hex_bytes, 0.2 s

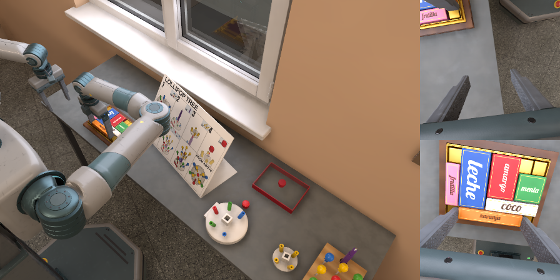R -461 1167 952, 0 100 0, 76 0 -65, 118. L -653 1110 1046, 0 100 0, -65 0 -76, 79. Base. Camera 1208, 1 80 61, 100 -1 0

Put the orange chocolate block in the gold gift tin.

7FD7FB80180080080000080080080080080080062F800800800
